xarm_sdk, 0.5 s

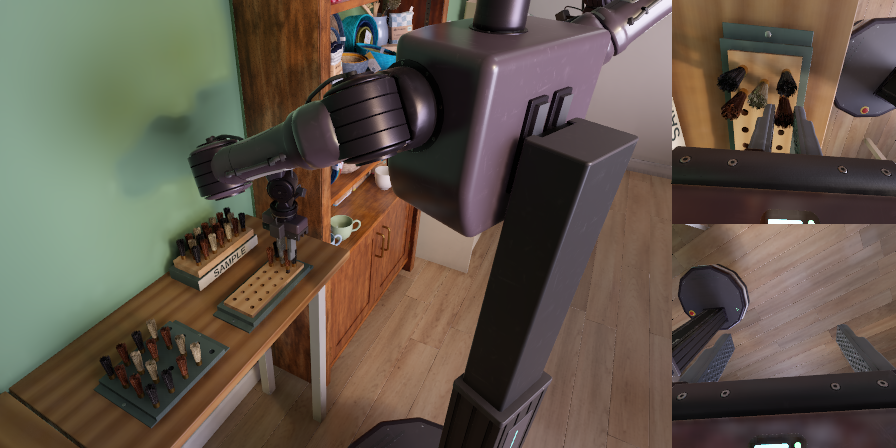R 189 -590 491, 0 0 -100, 0 -100 0, 110. L 479 117 95, 1 0 -100, -92 -39 -1, 18. Base. Camera -357 598 839, 65 -51 -56, -61 -79 1
right.set_servo_cartesian([188.7, -590.1, 490.6, -179.9, 0.0, 0.0])
right.set_gripper_position(850)
left.set_servo_cartesian([478.6, 116.9, 94.7, -179.6, -0.1, -67.3])
left.set_gripper_position(143)
base.move(0.0, 0.0, 0.0)

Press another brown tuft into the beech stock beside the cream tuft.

right.set_servo_cartesian([191.0, -589.9, 490.4, -179.9, 0.2, 0.0])
left.set_servo_cartesian([477.3, 118.2, 72.8, -179.8, 0.1, -67.3])
left.set_gripper_position(0)
base.move(0.2, 0.0, 0.0)
